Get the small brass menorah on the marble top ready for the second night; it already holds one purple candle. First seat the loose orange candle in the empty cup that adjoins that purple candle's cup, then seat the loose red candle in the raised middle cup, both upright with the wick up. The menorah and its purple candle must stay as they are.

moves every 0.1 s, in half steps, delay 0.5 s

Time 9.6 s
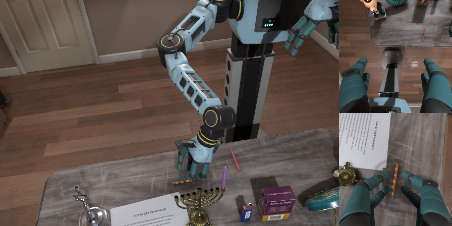C541 R502673376448584484469499595024t519480631i519520631m481520631r481480631e497610452 L593595420500600500401500486112t519566631i519434631m481434631r481566631e654553465

R512510505482500549500e578512468
R509512505487500537500e569514477
R506506504492500524500
R504502503
hold
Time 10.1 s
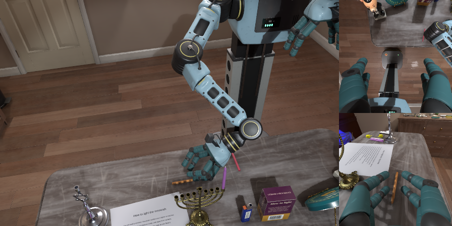C541 R506673377414542472469499595024t519480631i519520631m481520631r481480631e510612444 L593595420500600500401500486112t519566631i519434631m481434631r481566631e654553465

hold
hold
R504508498500508500500t500504500i500495500m500496500r500505500
R504516496500518500500e555518493
R506522495500522500500t500504499i500494499m500494499r500505499e572528491
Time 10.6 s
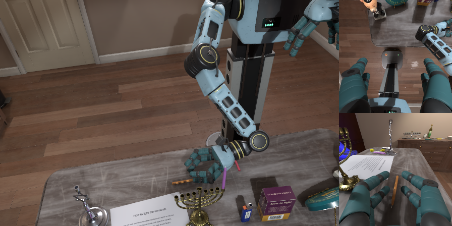C541 R506674377408524470469500595024t519480631i519520631m481520631r481480631e519614441 L593595420500600500401500486112t519566631i519434631m481434631r481566631e654553465

R507520496500522500500t500512495i500482493m500482493r500517493
R508516498499516498500t500501500i500499500m500499500r500501500
R505514502499510498500i500503501m500503501
Rm500508503r500493503
Rm500506502r500495502
Rm500507502r500494502
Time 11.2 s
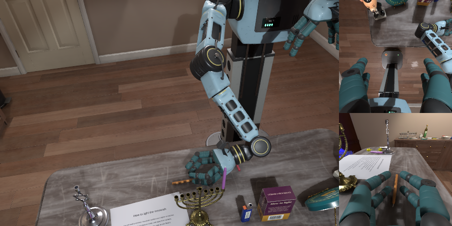C541 R507677377405524479478499598014t519485631i519515631m481515631r481484631e528618440 L593595420500600500401500486112t519566631i519434631m481434631r481566631e654553465

Rt500499500r500494502
Rm500508502r500494502
Rr500493502
Rt500505500i500496500m500499501r500502501
Rt500505500m500498501r500503501
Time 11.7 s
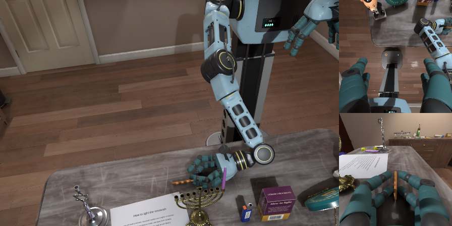C541 R507679376404524484484500599014t519485631i519515631m481512630r481487630e532620440 L593595420500600500401500486112t519566631i519434631m481434631r481566631e654553465

Ri500496500m500497501
Rt500505500i500496500m500496500r500505500
Rt500505500i500496500m500494500r500506499
Rt500505500i500496500r500507499
Rt500504500i500496500m500493499r500508499
Ri500496500m500493499
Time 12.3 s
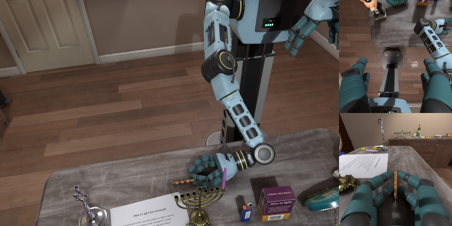C541 R508679376404524484484500599007t519489631i519512631m481513631r481487632e532620440 L594595420500600500401500486112t519566631i519434631m481434631r481566631e654553465

Rt500504498i500493497m500490496r500508496
R496506502500500500500t500505497i500491496m500488495r500510495
R496502502t500502499i500496498m500493497r500505497
R499498503t500502499i500497498
R498492501m500494497
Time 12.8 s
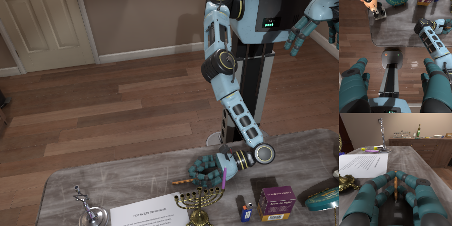C541 R508679376404524484484500599000t519494631i519508631m481511632r481491632e532620440 L594595420500600500401500486112t519566631i519434631m481434631r481566631e654553465

R499484503
R499474503
R500462504
R500456504
R500454504
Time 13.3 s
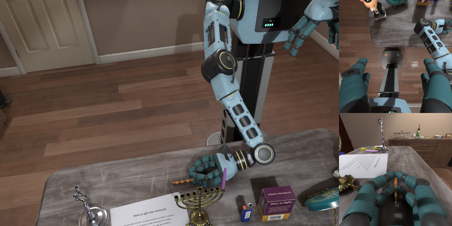C541 R507679376404525484484500599000t519494631i519507631m481510632r481491631e532620440 L593595420500600500401500486112t519566631i519434631m481434631r481566631e654553465

R502460504
R501474502
hold
hold
hold
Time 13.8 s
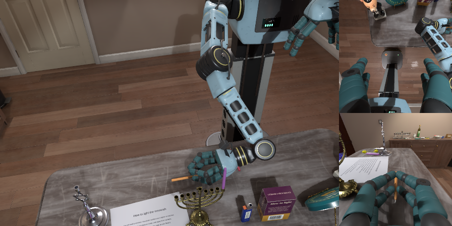C541 R507672376404525484483500599000t519495631i519508631m481510631r481491631e527615439 L593595420500600500401500486112t519566631i519434631m481434631r481566631e654553465

hold
R502466504498502496500t500501499
R499430503494504487500
R497390499487512469500e440410501
R493368499480520450500t500502499i500497499e429396506
R493362495474528435500
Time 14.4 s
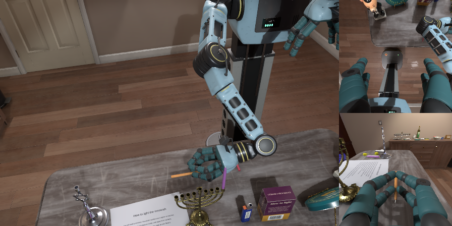C541 R507669376404525484484500599000t519495631i519508631m481510631r481491631e526613439 L593595420500600500401500486112t519566631i519434631m481434631r481566631e654553465

R494368492473534427500
R495382489474538424500
R496394487474540421500
R498408483474538421500
R499416480472536420500
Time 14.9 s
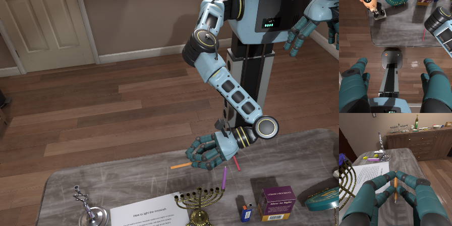C541 R506650376411545489494512599000t519494630i519507631m481510631r481491631e514597440 L593595420500600500401500486112t519566631i519434631m481434631r481566631e654553465

R502428481466534423500
R504440480463530425500
R505454479458530425500
R507468479457528426500
R510480475457530426500
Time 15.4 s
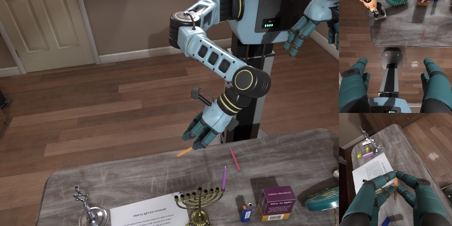C541 R506632373442581497527523593000t519494630i519507631m481510631r481491631e506588444 L593595420500600500401500486112t519566631i519434631m481434631r481566631e654553465

R512492474457528426500
R516504470461528426500
R518516464466526432500
R522536458478520451500
R524552453
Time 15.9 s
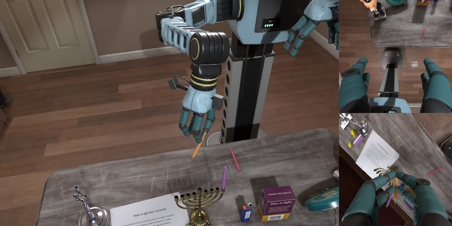C541 R508622367494597476562522576000t519494630i519507631m481510631r481491631e494587452 L593595420500600500401500486112t519566631i519434631m481434631r481566631e654553465

R522560458
R518554469
R513538485
R507520496
hold
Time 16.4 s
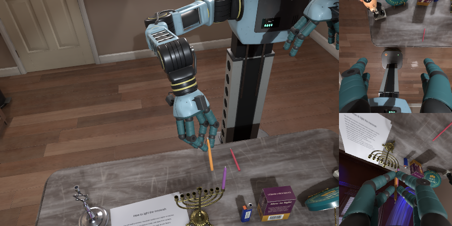C541 R512626358527586456579506560000t519494630i519507631m481510631r481491631e488593458 L593595420500600500401500486112t519566631i519434631m481434631r481566631e654553465

hold
hold
hold
hold
hold
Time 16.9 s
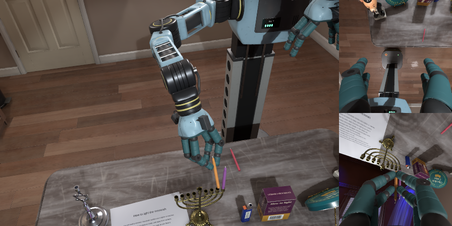C541 R514633354528585455580506560000t519494630i519507631m481510631r481491631e491596455 L593595420500600500401500486112t519566631i519434631m481434631r481566631e654553465

R502498504498500501500
R502500504497502504500
R501502502
R501504502
R503504501
R502504504
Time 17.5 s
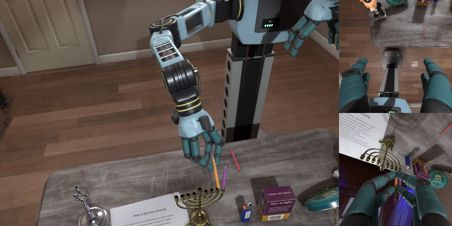C541 R515633354527585455580506560000t519494630i519507631m481510631r481491631e491596455 L593595420500600500401500486112t519566631i519434631m481434631r481566631e654553465

hold
R501500506
R501500506
R501500506
R501500506
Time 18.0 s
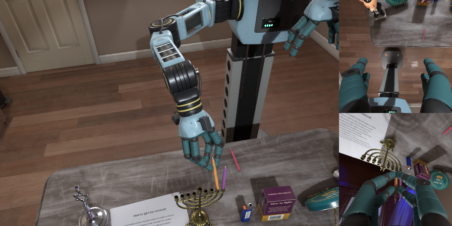C541 R514634354526585454580508559000t519494630i519507631m481510631r481491631e490596455 L593595420500600500401500486112t519566631i519434631m481434631r481566631e654553465

R501500506
hold
R500498504
hold
hold
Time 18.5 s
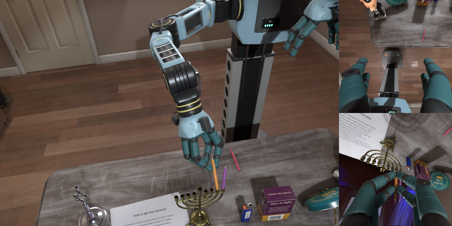C541 R514635354526585454580508559000t519494630i519507631m481510631r481491631e490596456 L593595420500600500401500486112t519566631i519434631m481434631r481566631e654553465

R503496501504500503500
R505496497507500505500
R508494494512500507500
R510494493515500508500
R509492491516500510500
R509494491516500510500
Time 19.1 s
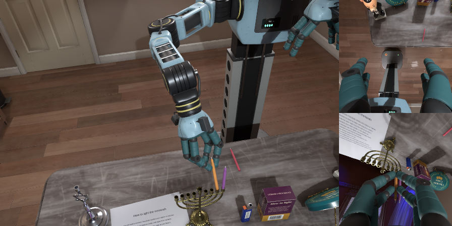C541 R514635355526585454580508559000t519494630i519507631m481510631r481491631e490596456 L593595420500600500401500486112t519566631i519434631m481434631r481566631e654553465

R507492492513500509500
R508494494513500509500
R508496494511500508500
R507498496510500506500
R508500498
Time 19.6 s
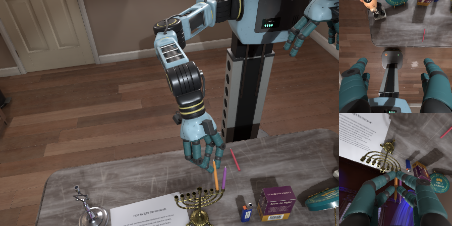C541 R515634353522590462580506560000t519494630i519507631m481510631r481491631e497594449 L593595420500600500401500486112t519566631i519434631m481434631r481566631e654553465

R506502499
R504504500501500502500
R501504502
R502504504
R504502503
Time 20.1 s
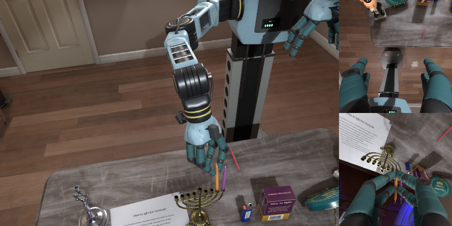C541 R516634351517594470579505561000t519494630i519507631m481510631r481491631e506592444 L593595420500600500401500486112t519566631i519434631m481434631r481566631e654553465

hold
hold
hold
R501498506
Rt500498500i500500499m500498498r500502498
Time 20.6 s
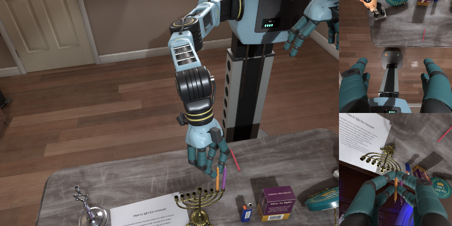C541 R516635350516594471579505561000t519494630i519507631m481510631r481491631e507592443 L593595420500600500401500486112t519566631i519434631m481434631r481566631e654553465

Rt500491500i500507500m500505499r500494499
Rt500487501i500512501m500510500r500490500
Rt500489501i500512501m500510501r500489501
R501498506r500493500
R498496510t500497500m500503500
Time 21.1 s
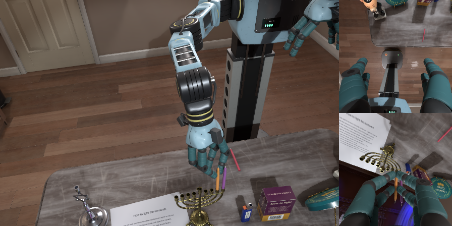C541 R516635350516594471579505561000t519494630i519507631m481510631r481491631e507592443 L593595420500600500401500486112t519566631i519434631m481434631r481566631e654553465

R495492513r500499500
R491486518
R489480523
R483472529
R482462536
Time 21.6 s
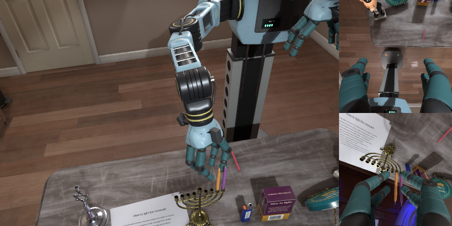C541 R516635351516594471579505561022t519481631i519519631m481519631r481480631e507592443 L593595420500600500401500486112t519566631i519434631m481434631r481566631e654553465

R492454542496492497500
R508450547492480493500
R519462547480460487500
R522478545471442481500
R520498541461432479500
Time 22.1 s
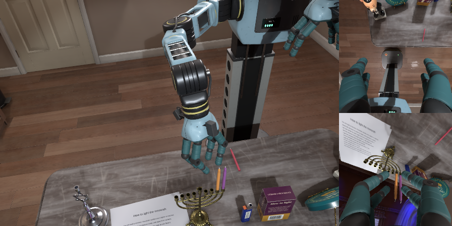C541 R513631355516594471579505561024t519480631i519520631m481520631r481480631e500591447 L593595420500600500401500486112t519566631i519434631m481434631r481566631e654553465

R519508538454428480500
R518514536448428485500
R519518533443428488500
R520520532439432494500
R522522531437436498500
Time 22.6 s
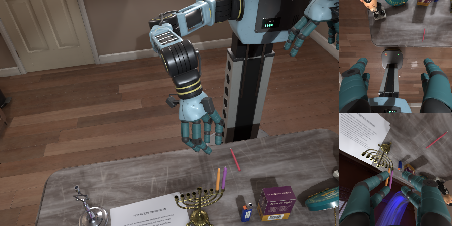C541 R516625363532588464560510579025t519480631i519520631m481520631r481480631e488593457 L593595420500600500401500486112t519566631i519434631m481434631r481566631e654553465

R524522531433440504500
R524524531428444509500
R525524532427448514500
R524524535425452519500
R525524537424458526500
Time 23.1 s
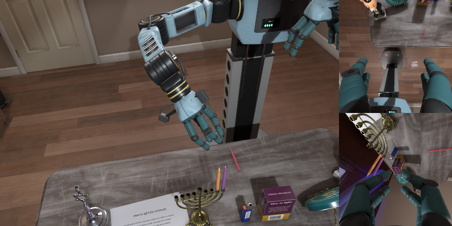C541 R520628369558569456519541589025t519480631i519520631m481520631r481480631e480599469 L593595420500600500401500486112t519566631i519434631m481434631r481566631e654553465

R526526539425464533500
R527526540426472539500
R528528542426476543500
R528530544428482549500
R529532546430488552500
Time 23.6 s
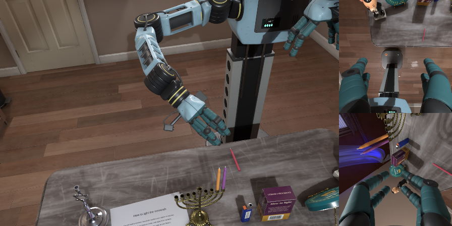C541 R525633375569551449483580558025t519480631i519520631m481520631r481480631e475600479 L593595420500600500401500486112t519566631i519434631m481434631r481566631e654553465

R530534548433494558500
R531538549434498561500
R531544549439504566500
R533548548442508569500
R536556549446514571500
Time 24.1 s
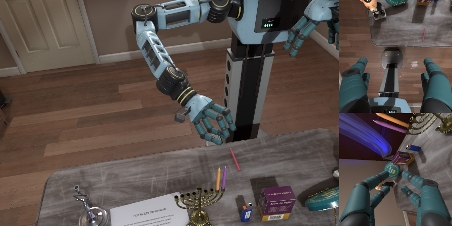C541 R530639383564542435451587507025t519480631i519520631m481520631r481480631e472595489 L593595420500600500401500486112t519566631i519434631m481434631r481566631e654553465

R536564549451518573500
R535574548456522573500
R533582544463524570500
R529590537470520557500e530594443
R524592531480516541500
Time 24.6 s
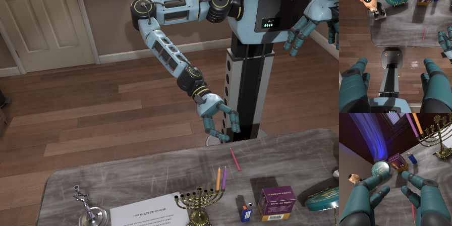C541 R536648392543535417417552478025t519480631i519520631m481520631r481480631e471594492 L593595420500600500401500486112t519566631i519434631m481434631r481566631e654553465

R517584521489510523500
R511568513495506512500
R505544506
hold
R502506504
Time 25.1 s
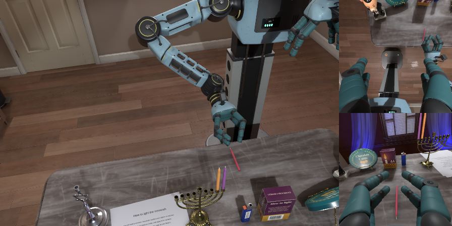C541 R541663399518526405402508483025t519480631i519520631m481520631r481480631e474606485 L593595420500600500401500486112t519566631i519434631m481434631r481566631e654553465

hold
hold
hold
hold
hold
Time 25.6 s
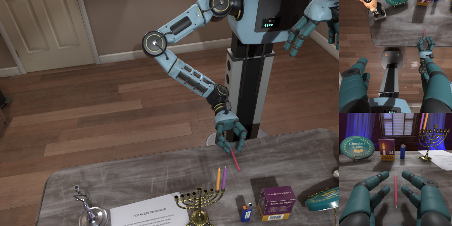C541 R543674401513524404401500486025t519480631i519520631m481520631r481480631e479617479 L593595420500600500401500486112t519566631i519434631m481434631r481566631e654553465

R500498500
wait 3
R501508502t500505500i500495500m500496500r500505500
R503518501t500508497i500488496m500488496r500512496
R504524503t500504500i500496500m500496500r500504500
R504522503t500509497i500486495m500486495r500514495
R502518504t500498501i500502501m500503501r500498501
R501514502t500498501r500496501
Rm500507503r500493503
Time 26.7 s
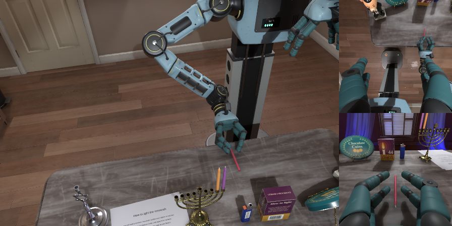C541 R542675401513524404401500486017t519484631i519516631m481516631r481484631e479617479 L593595420500600500401500486112t519566631i519434631m481434631r481566631e654553465

Rm500505502r500494502
Ri500502501m500505503r500493503
Rm500506502
Rm500506502r500492502
Rm500507502r500492502
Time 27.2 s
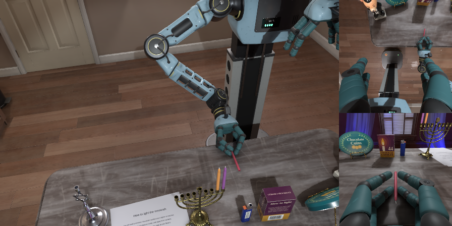C541 R542679401513524404401500486012t519485631i519514630m481512629r481489629e480619479 L593595420500600500401500486112t519566631i519434631m481434631r481566631e654553465

Rt500505500i500495500m500498501r500502501
Rm500497501
Rt500505500i500495500r500503501
Rt500505500i500495500m500495500r500505500
Rt500505500i500495500m500494500r500506500
Rt500505500i500495500m500493499
Ri500495500m500493499r500507499
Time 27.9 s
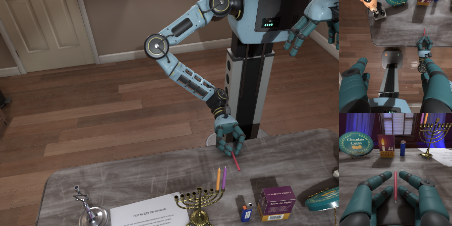C541 R542679401513524404401500486008t519488631i519513631m481513631r481488631e480619479 L593595420500600500401500486112t519566631i519434631m481434631r481566631e654553465

Rt500502499i500496498m500493497r500506497
R502504499t500503498i500495497m500492496r500507496
R502498499m500493497r500507497
R503492501
R501484502
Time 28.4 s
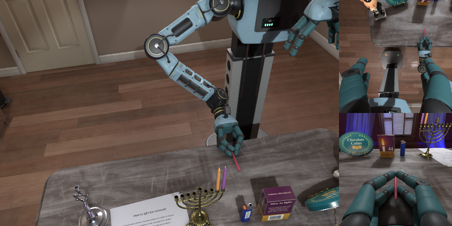C541 R542679401513524404401500486000t519494631i519507632m481511632r481490632e480619479 L593595420500600500401500486112t519566631i519434631m481434631r481566631e654553465

R501474502t500502499
R502464504
R502458504
R504456503500498500500
R501462502
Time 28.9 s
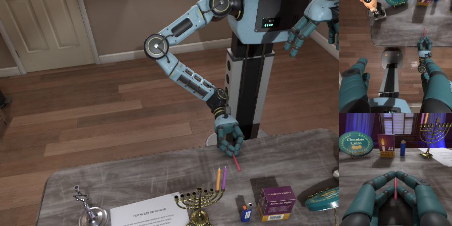C541 R542678401513524404401500486000t519494631i519507631m481510632r481491631e480619479 L593595420500600500401500486112t519566631i519434631m481434631r481566631e654553465

Rt500502499i500496498
hold
hold
R503496501
hold
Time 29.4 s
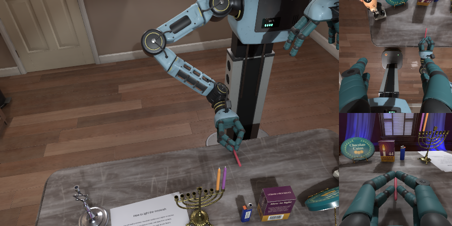C541 R542671401514525404401500486000t519494631i519507631m481510632r481491631e477614480 L593595420500600500401500486112t519566631i519434631m481434631r481566631e654553465

hold
Ri500497498
R501494502
R495468494
R487436482501504497500i500497499
R474402466505516484500
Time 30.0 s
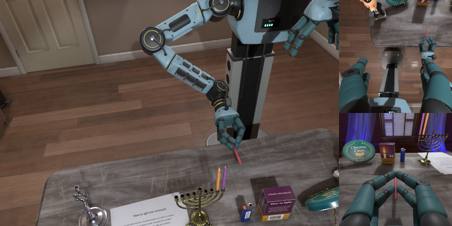C541 R542669401514524404401500486000t519494631i519507630m481510632r481491631e477614481 L593595420500600500401500486112t519566631i519434631m481434631r481566631e654553465

R467382456510530466500
R462382454515544448500
R464394458514552437500
R465410461511558432500
R466422463508560429500
R467430465505562428500
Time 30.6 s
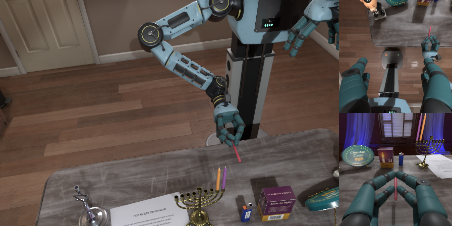C541 R540659397511526404401505490000t519494630i519507630m481510632r481491632e475607482 L593595420500600500401500486112t519566631i519434631m481434631r481566631e654553465

R466438468502562428500
R470444470499562429500
R471450472496560428500
R472454471493560428500
R472458471492558426500e520500463
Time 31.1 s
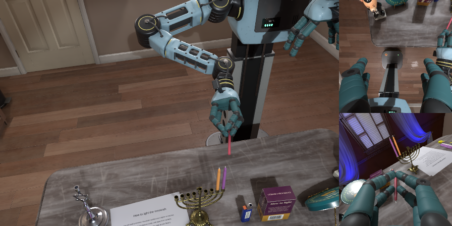C541 R531639388488534407416547528000t519494630i519507630m481510632r481491632e475604479 L593595420500600500401500486112t519566631i519434631m481434631r481566631e654553465

R474462470492556426500i500496498e519500466
R476466469493554423500
R476468469493552423500
R478472469495550422500i500496499
R478474469497548421500
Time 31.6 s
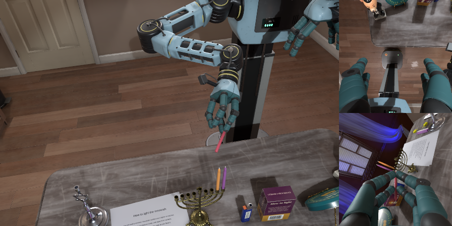C541 R524629381470544415468579553000t519494630i519507630m481510632r481491632e479606472 L593595420500600500401500486112t519566631i519434631m481434631r481566631e654553465

R480478469499548420500
R482480469501550421500
R483484466506550421500
R485486465509552424500
R486490462512552425500
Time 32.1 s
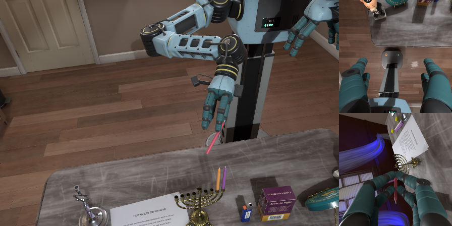C541 R519623375468559426534580549000t519494630i519507630m481510632r481491632e482606467 L593595420500600500401500486112t519566631i519434631m481434631r481566631e654553465

R487494460514552429500
R485502456515548435500
R481518449512538452500
R480536445508524471500
R483546453
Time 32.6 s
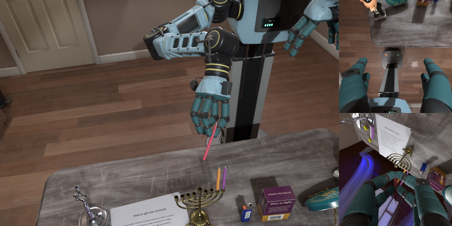C541 R515620367482576437585544529000t519494630i519507631m481510632r481491632e487607461 L593595420500600500401500486112t519566631i519434631m481434631r481566631e654553465

R488546466
R493532481
Ri500497498
hold
hold
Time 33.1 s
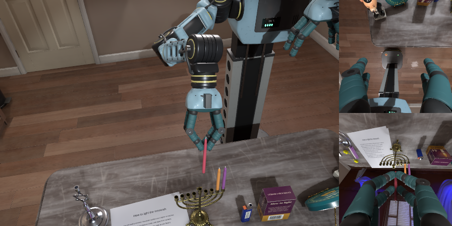C541 R511624357496586449600507505000t519494630i519507631m481510632r481491632e495608453 L593595420500600500401500486112t519566631i519434631m481434631r481566631e654553465

hold
R499502503498500501500
R497504504496500502500
R497506504
hold
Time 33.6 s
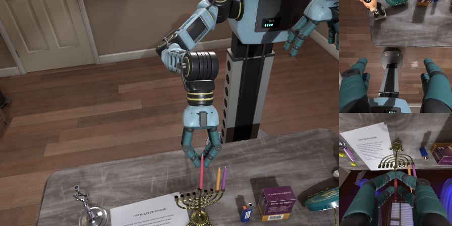C541 R510629353496585448600507504000t519494630i519507630m481510632r481491632e496609452 L593595420500600500401500486112t519566631i519434631m481434631r481566631e654553465

R502502504
R502502504
R503502505
R503502505
hold
